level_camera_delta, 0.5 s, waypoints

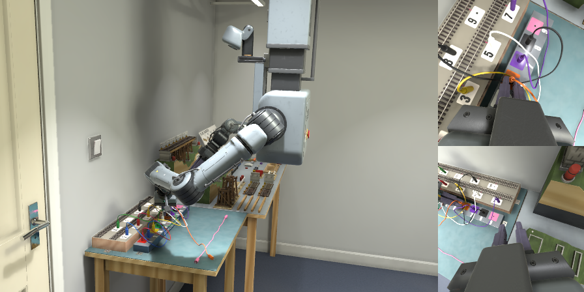R -109 538 2078, -62 77 -17, -27 -1 96, 22. L -217 675 1802, 0 85 52, 100 -1 2, 10. Base. Camera 735, 1 20 98, 100 -3 0

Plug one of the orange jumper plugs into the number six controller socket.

R500500500500500500500 L502511497499500499490 B500500500
